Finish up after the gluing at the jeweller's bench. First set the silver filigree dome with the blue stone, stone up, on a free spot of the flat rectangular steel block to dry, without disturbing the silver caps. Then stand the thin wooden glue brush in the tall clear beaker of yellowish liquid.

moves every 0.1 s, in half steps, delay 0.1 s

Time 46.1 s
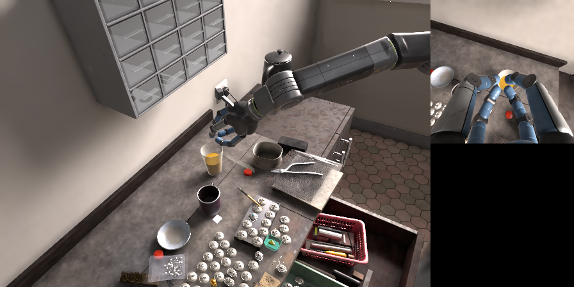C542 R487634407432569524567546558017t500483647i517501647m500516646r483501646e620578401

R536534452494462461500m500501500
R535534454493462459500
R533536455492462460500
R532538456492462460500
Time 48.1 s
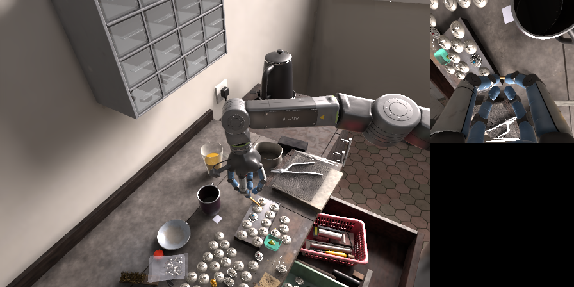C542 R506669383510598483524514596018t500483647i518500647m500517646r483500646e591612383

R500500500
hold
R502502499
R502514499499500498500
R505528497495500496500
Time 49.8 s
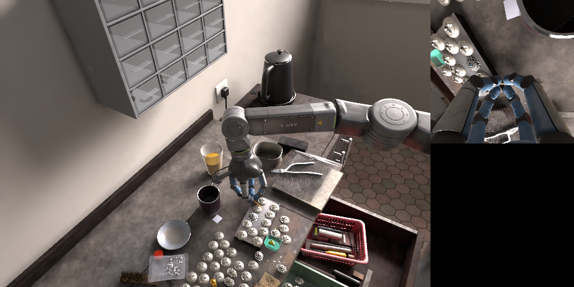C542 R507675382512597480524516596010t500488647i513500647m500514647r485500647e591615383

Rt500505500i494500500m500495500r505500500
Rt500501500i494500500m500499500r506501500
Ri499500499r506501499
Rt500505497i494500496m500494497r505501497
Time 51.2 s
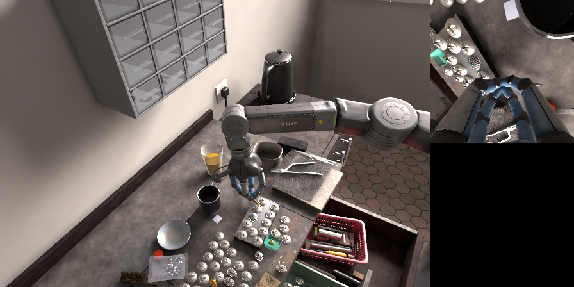C542 R507672382511598481524515596002t500492647i509501647m499510647r489500646e591614383

R493460504513500509500
R494474501
hold
R498494501
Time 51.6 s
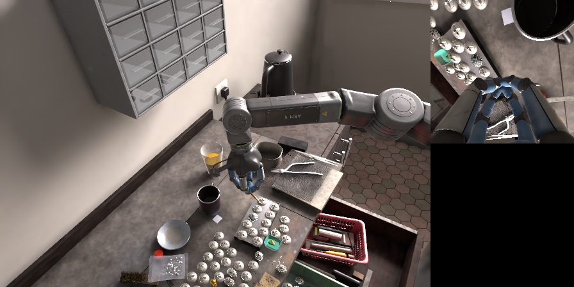C542 R506666383508599487524510597002t500492647i509501647m499510647r489500646e592608384

hold
hold
hold
R496486509492514503500
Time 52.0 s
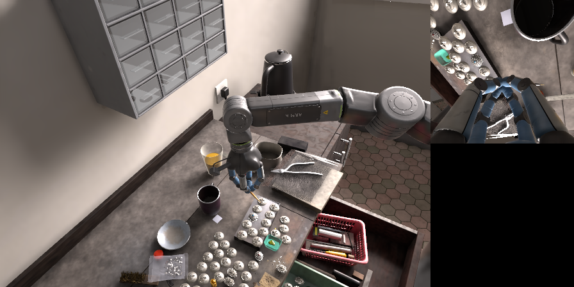C542 R506666383507599488524510597002t500492647i509501647m499510647r489500646e593608384

R492472517484526505500
R488460526476538508500
R486454530472542508500
R486452530472544508500
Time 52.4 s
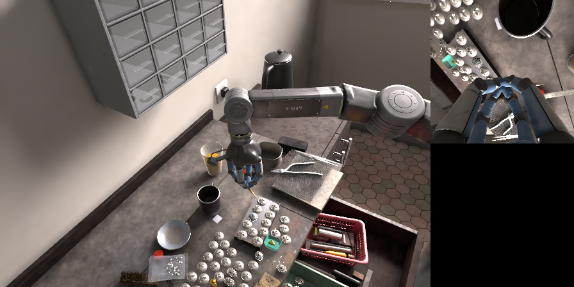C542 R504662385502598480535518592002t500492647i509501647m499510647r489500646e593608385

R486450530470546509500
R486452530472546508500
R484452531470546509500
R481454531472546508500
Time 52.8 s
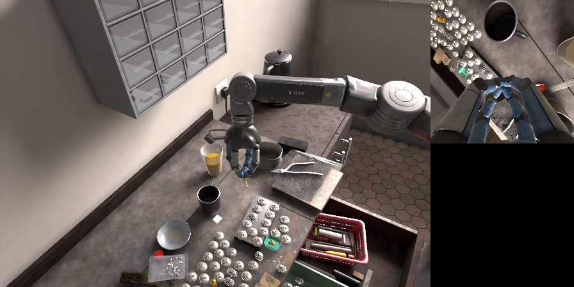C542 R502654390492594466555533577002t500492647i509501647m499510647r489500646e595608389

R481454531470546509500
R479456530470546509500
R477458531470546509500
R473460531472546508500
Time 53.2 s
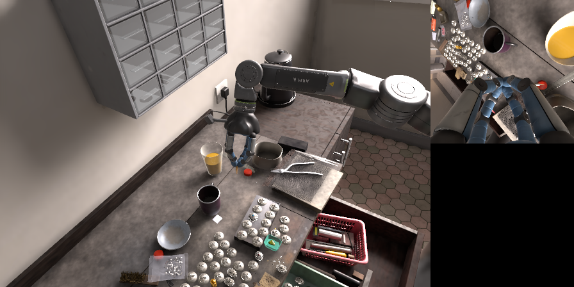C542 R499647394478587456569546556002t500492647i509501647m499510647r489500646e598607394

R470462531472546508500
R465464531472546508500
R463466531470544509500
R461468532470544509500
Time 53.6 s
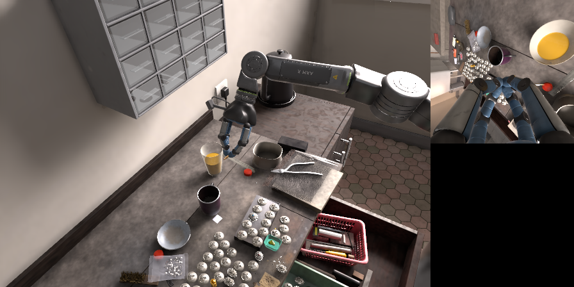C542 R494641398463579451578555531002t500492647i509501647m499510647r489500646e602607399

R461470532471546511500e523498528
R461470532471546511500
R463470531473546510500
R461472529472546508500
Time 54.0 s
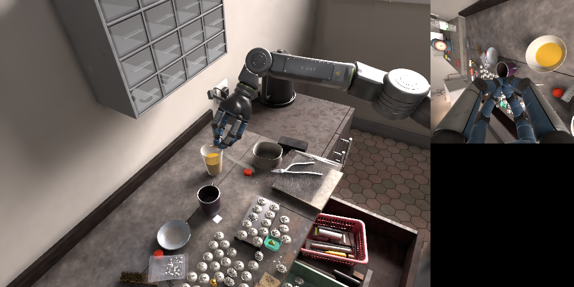C542 R487636403448569450579562503002t500492647i509501647m499510647r489500646e604607402

R461474529470546509500
R458482531470546509500
R455492538470546509500
R452506540473544510500
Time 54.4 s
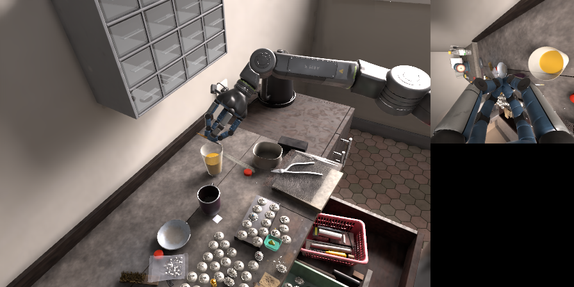C542 R481632408433559455573563475001t500492647i509501647m499510647r489500646e608608407

R451516543475542509500
R462518533481532507500
hold
R489506509495510503500
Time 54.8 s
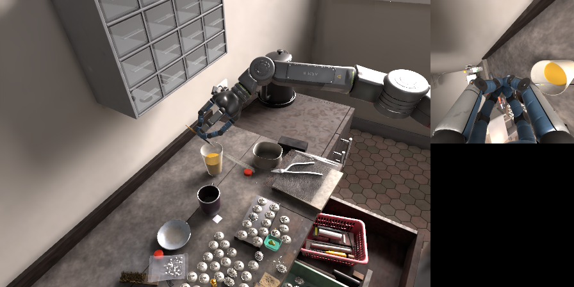C542 R474634414423551463563562453001t500492647i509501647m499510647r489500646e609611408

hold
hold
hold
hold
R504526502
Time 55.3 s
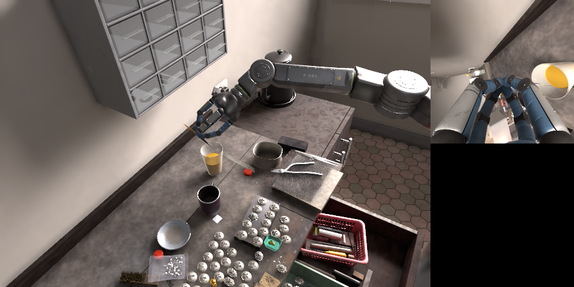C542 R473634414421550464561561450001t500492647i509501647m499510647r489500646e609612408

R508552505
R511574507e518528522
R511580507e518526522
R509570504e514518515
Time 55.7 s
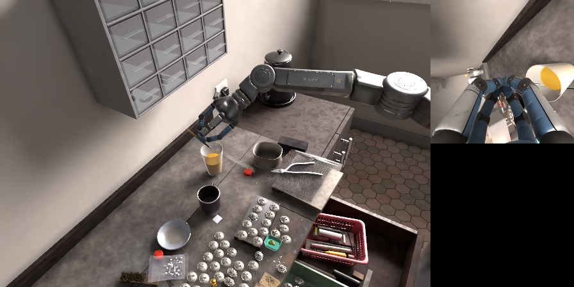C542 R474640415421550464561562451001t500492647i509501647m499510647r489500646e610614410

R507556503e509512511
R504534502
R503518501
hold
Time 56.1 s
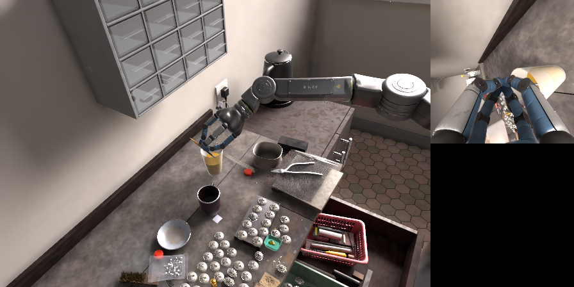C542 R475649415421550464561562451001t500492647i509501647m499510647r489500646e612617412

hold
hold
hold
Rt500503498i494499497m501494497r505500498
Rt500498499i500499498m501499498r500500499
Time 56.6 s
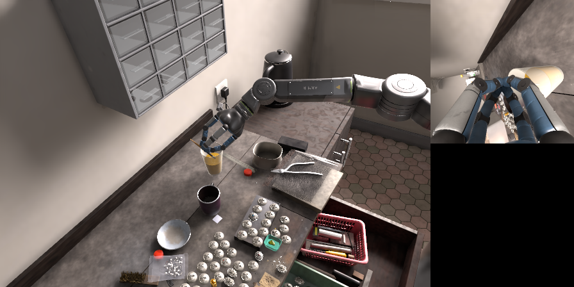C542 R475650416421550464561562451002t500492647i509501647m499510647r489500646e612617413

R500500500t500493500i506499500m501505500r496500500
Rt500492500i507500500m501507500r494500500
hold
Rt500497500
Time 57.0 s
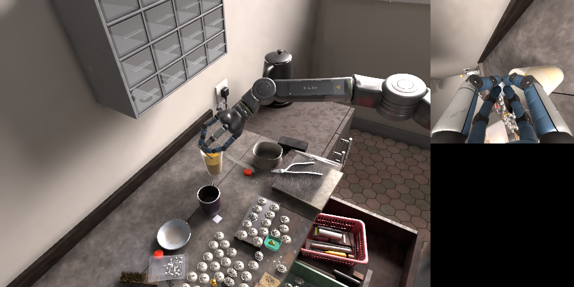C542 R475650416421550464561562451013t500485647i514500646m500515646r486500646e612617413

Ri502500500
hold
R512490504
R533470515
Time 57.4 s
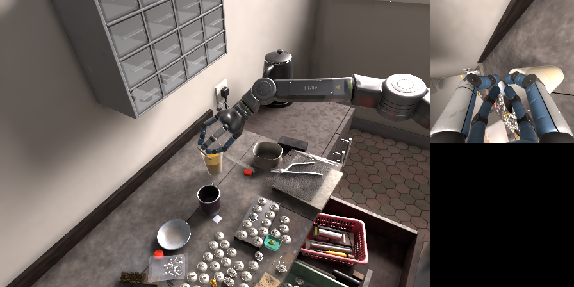C542 R475650416421550464561562451017t500483647i517500647m500517646r484500646e612617413

R556450526
R570438532
R576434535
R578432534
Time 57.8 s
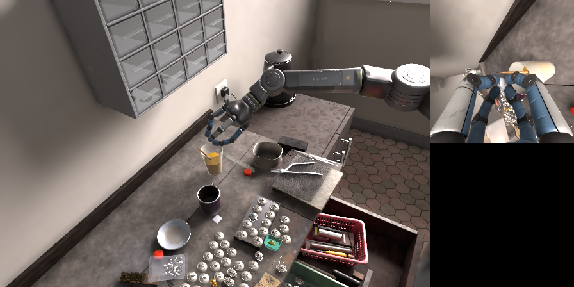C542 R483643419421550465561562450017t500483647i517500647m500517646r484500646e619613417

R566444530e564458526
R545462519e540470515
hold
hold
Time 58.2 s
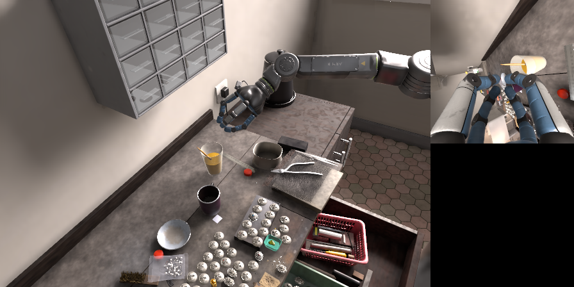C542 R492635423421550464561562451017t500483647i517500647m500517646r484500646e630607422

hold
hold
hold
hold
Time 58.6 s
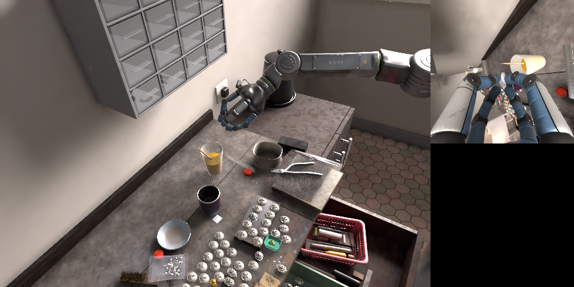C542 R493635423421550464561562451017t500483647i517500647m500517646r484500646e631606422

hold
hold
hold
hold
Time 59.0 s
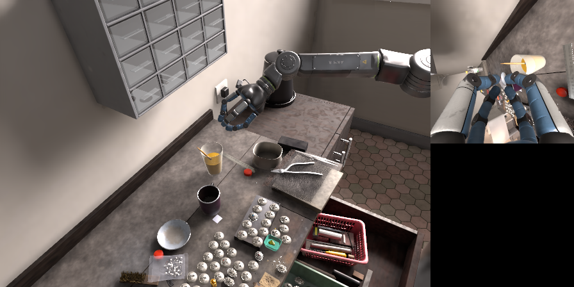C542 R493635423421550464561562451017t500483647i517500647m500517646r484500646e631606422

hold
hold
hold
hold
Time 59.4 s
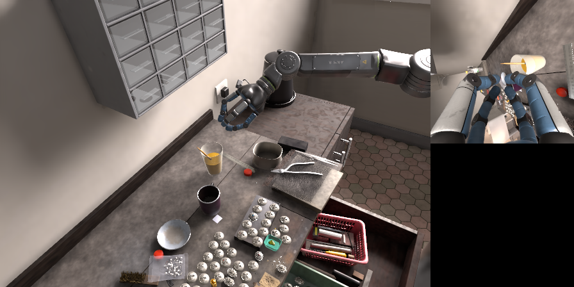C542 R493635423421550464561562451017t500483647i517500647m500517646r484500646e631606422

done
